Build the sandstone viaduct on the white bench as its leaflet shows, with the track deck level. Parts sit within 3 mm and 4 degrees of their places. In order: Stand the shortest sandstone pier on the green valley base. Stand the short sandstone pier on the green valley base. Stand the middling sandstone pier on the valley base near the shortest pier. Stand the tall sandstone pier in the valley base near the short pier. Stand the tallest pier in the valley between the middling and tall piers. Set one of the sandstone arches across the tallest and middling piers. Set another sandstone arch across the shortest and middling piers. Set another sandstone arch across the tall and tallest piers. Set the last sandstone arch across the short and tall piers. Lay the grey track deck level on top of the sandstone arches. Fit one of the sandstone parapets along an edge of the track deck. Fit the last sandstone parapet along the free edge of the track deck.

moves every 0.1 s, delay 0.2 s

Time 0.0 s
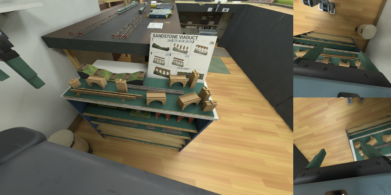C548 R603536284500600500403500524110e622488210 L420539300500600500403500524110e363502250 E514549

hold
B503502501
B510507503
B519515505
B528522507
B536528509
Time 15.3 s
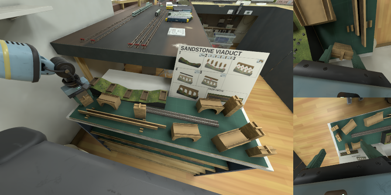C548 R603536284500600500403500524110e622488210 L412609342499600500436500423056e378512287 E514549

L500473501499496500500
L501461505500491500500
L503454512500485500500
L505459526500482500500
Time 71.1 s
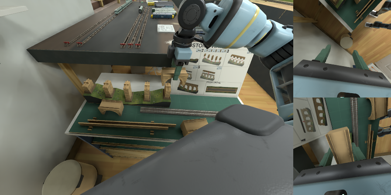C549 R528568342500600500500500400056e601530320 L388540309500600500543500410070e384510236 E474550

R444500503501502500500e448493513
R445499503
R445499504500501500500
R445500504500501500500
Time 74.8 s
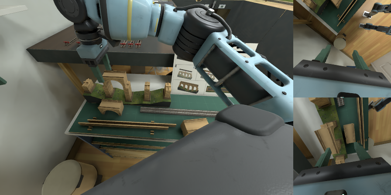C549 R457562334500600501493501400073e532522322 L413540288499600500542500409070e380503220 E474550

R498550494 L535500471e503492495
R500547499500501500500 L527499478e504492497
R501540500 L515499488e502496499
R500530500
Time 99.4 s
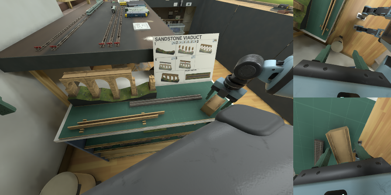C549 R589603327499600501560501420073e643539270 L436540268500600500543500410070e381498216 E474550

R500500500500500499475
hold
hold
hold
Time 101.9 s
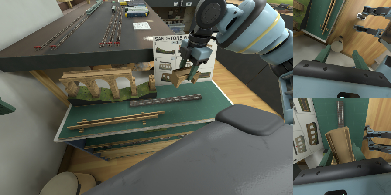C550 R544567341500600500533500406056e610536315 L436539268500600500543500410070e381497216 E474550

R450499516501507500500
R450500515501507500500e455488514
R450501515500505501500e456485510
R453502515500504501500
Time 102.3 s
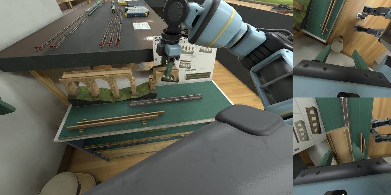C550 R522567348501600501523500403056e590534325 L436539268500600500543500410070e381498216 E474550

R462506512
R474508508501501500500
R487506505
hold
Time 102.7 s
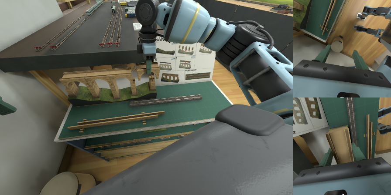C549 R499569355500600501515501401056e571531329 L436540268500600500543500410070e381498216 E474550

hold
hold
R498500500
R496502499
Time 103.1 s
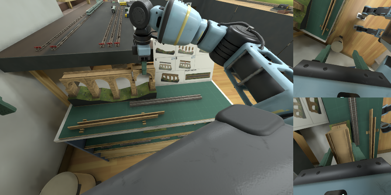C549 R496571356500600502515501401056e567532329 L436540268500600500543500410070e381498216 E474550

R495503499
R496503500
R498503500
R499505500
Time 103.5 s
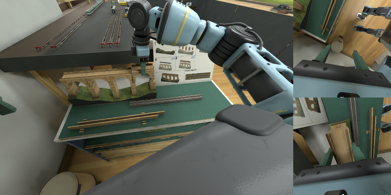C549 R495572356500600501515501401056e566532329 L436540268500600500543500410070e381498216 E474550

R500505500
R500505500
R500504500
R500504499
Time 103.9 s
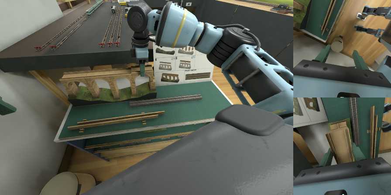C549 R494573356500600502515501401056e566533329 L436540268500600500543500410070e381498216 E474550

hold
hold
R500501500500500500514
hold
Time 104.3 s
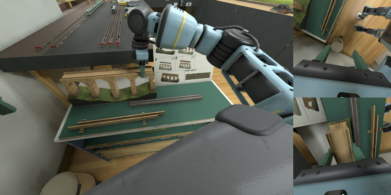C549 R494575356500600502515502401056e566534329 L436540268500600500543500410070e381498216 E474550

hold
hold
R500498500
R500493500
R501487500
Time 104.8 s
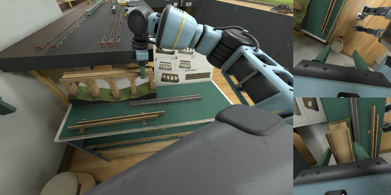C549 R494575356500600502515502401070e566534330 L436540268500600500543500410070e381498216 E474550

R507479497
R517473494
R532479490e531490496
R544489485500500500480
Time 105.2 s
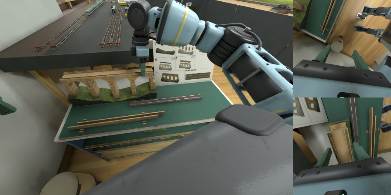C549 R495570355500600502515501401070e567532329 L436540268500600500543500410070e381498216 E474550

R550496483
R550500483
R549507483
R547515484499500500500
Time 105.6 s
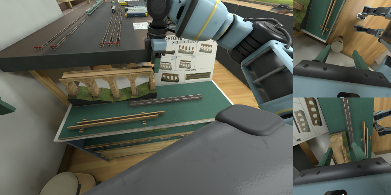C549 R512563349500600502515502401055e584530326 L436539268500600500543500410070e381498216 E474550

R540526487
R530537490e532513483
R518546494e523515487
R509551497e513517492
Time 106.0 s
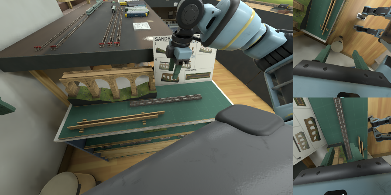C549 R531570343499600502515502401050e603535319 L436539268500600500543500410070e381498216 E474550

R503553499e506517496
R500550500e503514498
R500542500
R500531500
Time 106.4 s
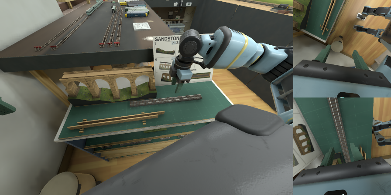C549 R537588341500600501515501401050e610542315 L436539268500600500543500410070e381498216 E474550

R500517500
hold
hold
hold
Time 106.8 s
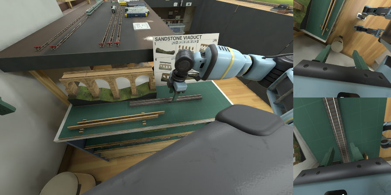C549 R537605341500600501515501401050e610546315 L436539268500600500543500410070e381498216 E474550

hold
R493501499
R486502498
R482502498
R484503499
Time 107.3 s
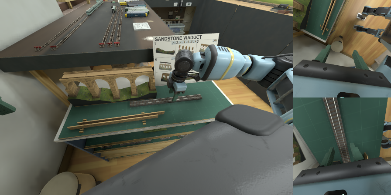C549 R536605341500600501515501401050e609546315 L436539268500600500543500410070e381498216 E474550

R490507499
R497511499
R500513500
R500513500
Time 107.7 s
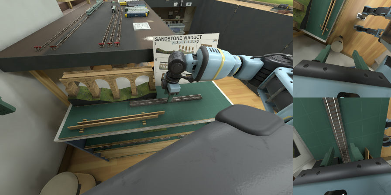C549 R530606340500600501515501401050e604548318 L436539268500600500543500410070e381498216 E474550

R500509500
R500505500
hold
R500501500
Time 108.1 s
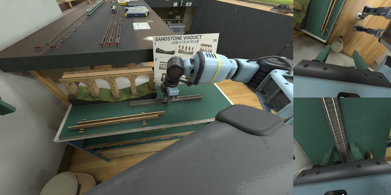C549 R529612340500600501515501401050e604549318 L436539268500600500543500410070e381498216 E474550

R500501500500500500476
hold
R500500500
hold
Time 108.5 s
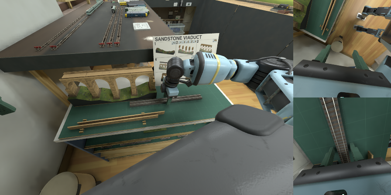C549 R529613340500600501515501401042e604550318 L436539268500600500543500410070e381498216 E474550

R500499500
R500495500500500500492
R500490500
R500481500
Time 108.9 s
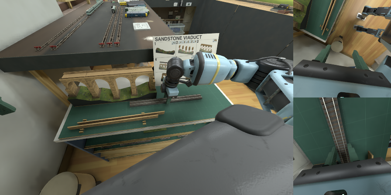C549 R529613340500600501515501401033e604550318 L436539268500600500543500410070e381498216 E474550

R500471500
R500460500e501483501
R500451500e501479501
R500446500e500481501
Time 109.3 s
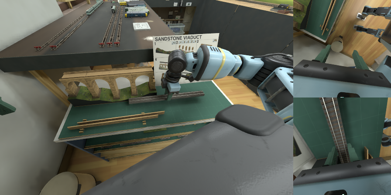C549 R529603340500600501515501401033e604547318 L436539268500600500543500410070e381498216 E474550

R499446500e496480502
R494447501
R487449502
R474457503
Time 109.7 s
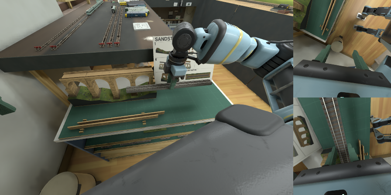C549 R529583340500600501515501401033e604539319 L436539268500600500543500410070e381498216 E474550

R462466505
R453479506e455482515
R448490507e453480511
R447496507e452484508 Le501498500
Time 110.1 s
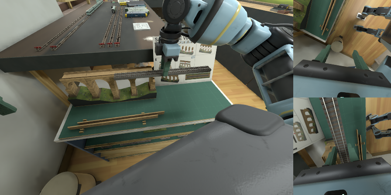C549 R516563342500600501515501401033e592531324 L436540268500600500543500410070e381498216 E474550

R446499507e449491506
R446502507e448495503
R446500508
R446501508
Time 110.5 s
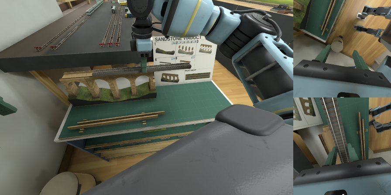C549 R494562345501600501515501401033e570525328 L436540268500600500543500410070e381497216 E474550

R446502507
R446503507
R448504508
R458508506
